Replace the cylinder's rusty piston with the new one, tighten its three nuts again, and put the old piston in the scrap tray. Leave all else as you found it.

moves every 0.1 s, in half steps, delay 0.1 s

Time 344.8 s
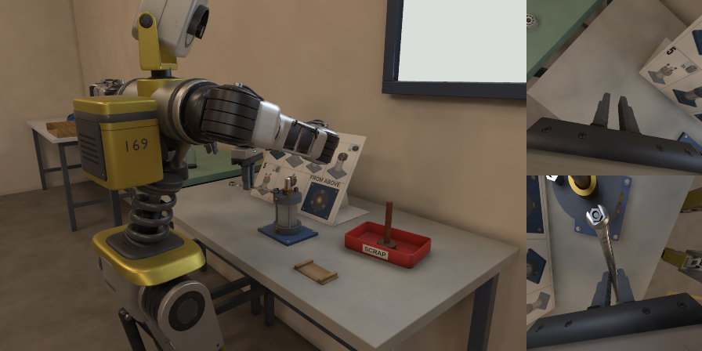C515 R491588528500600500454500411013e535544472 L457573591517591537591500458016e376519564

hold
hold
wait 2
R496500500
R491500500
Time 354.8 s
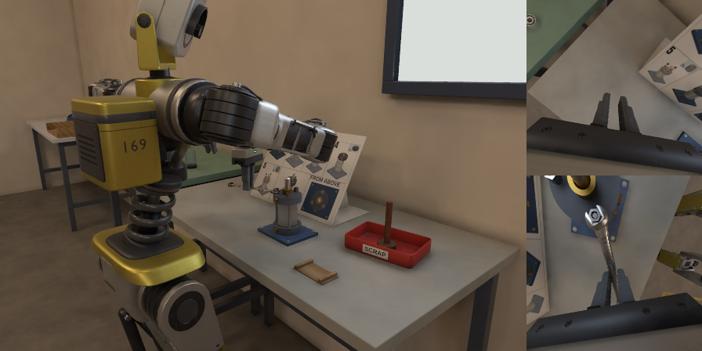C515 R491588528498600496454495411013e534543473 L456572591517591537591500458016e376519564

hold
hold
R515496519511500494500
R507496510512494496500
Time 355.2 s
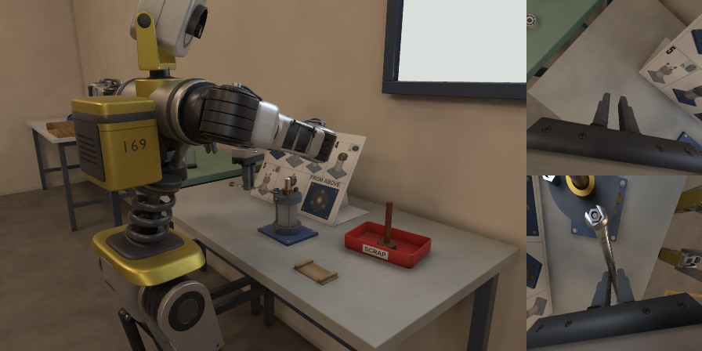C515 R491589528498600495452495413013e534543474 L457572591517591537591500458016e376519564

R502498499510488497500
R495498491505486497500
R495498491
hold
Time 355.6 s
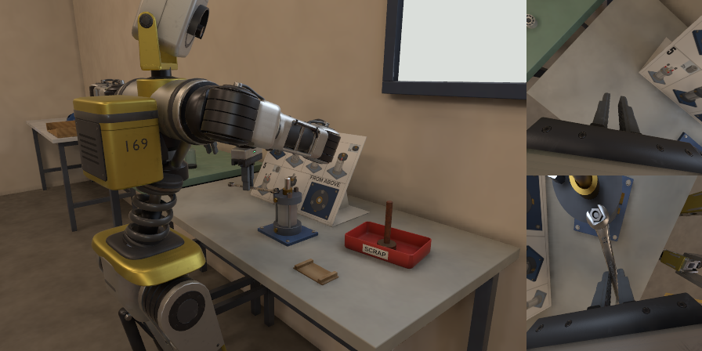C515 R491588527500600500458500409013e536543472 L457573591517591537591500458016e376519564

hold
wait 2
R497502499
R496502500
R491500500
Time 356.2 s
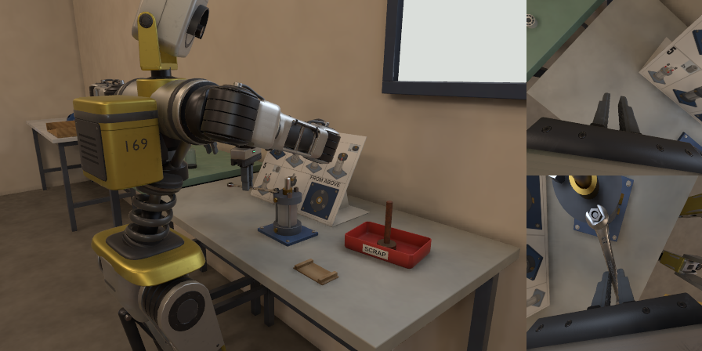C515 R490588527500600500459500409012e536543472 L457573591517591537591500458016e376519564

R489500501
R488500502
R488500502
R489498501
